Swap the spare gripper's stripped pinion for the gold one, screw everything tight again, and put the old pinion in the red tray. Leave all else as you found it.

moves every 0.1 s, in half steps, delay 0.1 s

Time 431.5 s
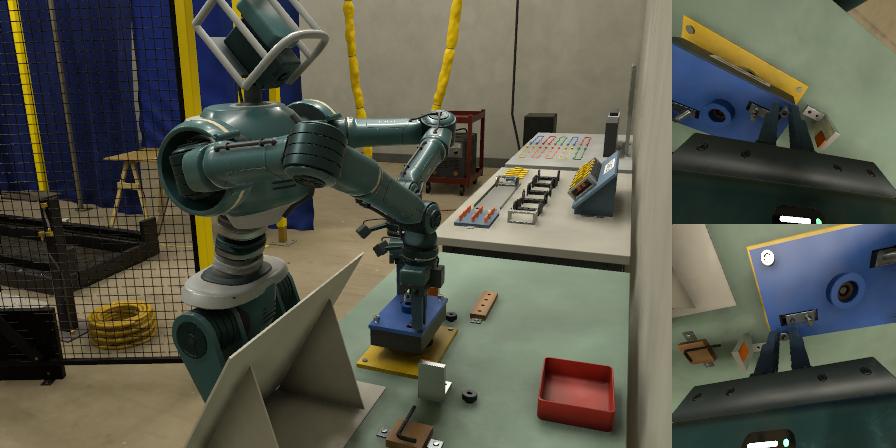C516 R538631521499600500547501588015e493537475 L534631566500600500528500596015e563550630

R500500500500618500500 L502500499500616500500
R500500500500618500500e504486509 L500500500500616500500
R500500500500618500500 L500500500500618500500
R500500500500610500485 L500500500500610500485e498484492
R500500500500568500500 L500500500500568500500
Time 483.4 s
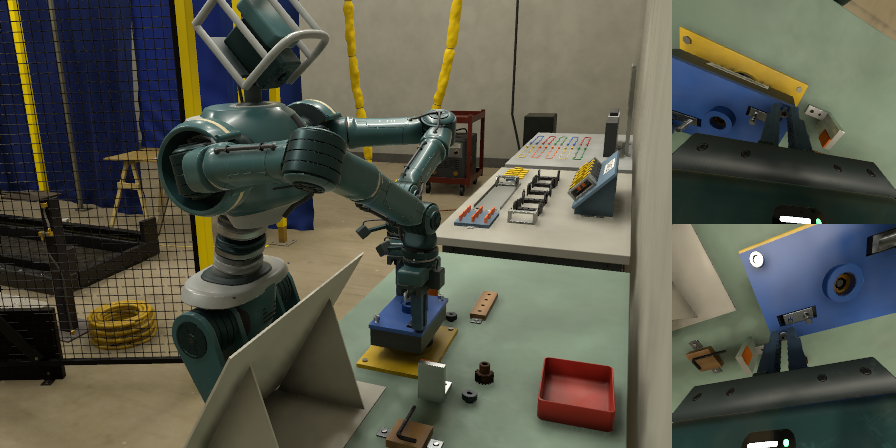C516 R538631521499600499557501582011e493539475 L534632566499600500536501593012e563549630

R498502501500620500500 L502500499499618498500e498486492
R498502501500620500500 L502500499499618498500
R498502501500610500500e503488507 L500500500500612500500
R498502501501570502500 L500500500500570500500
L500500500500524500500
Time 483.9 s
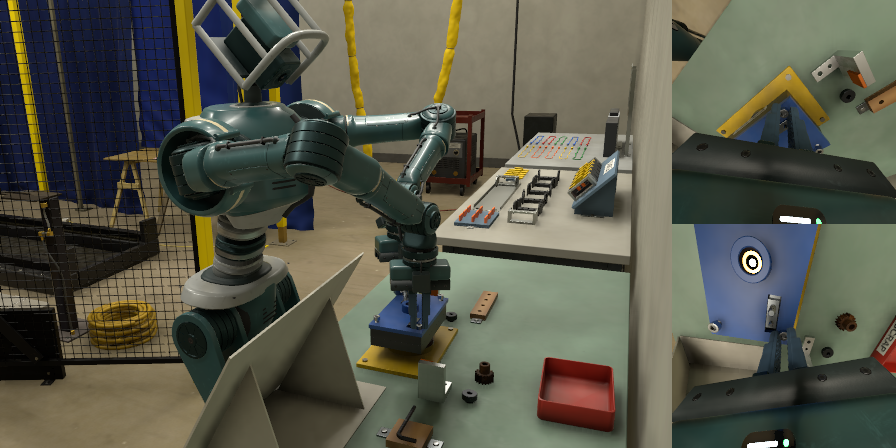C516 R538631521499600499599501487011e494536476 L534632566500600500599500510012e563546628

hold
R498500501500500500500
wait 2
R498500501500498500510 L500500500500500500510
R498500501500498500505 L500500500500500500504
R500500500500500500500
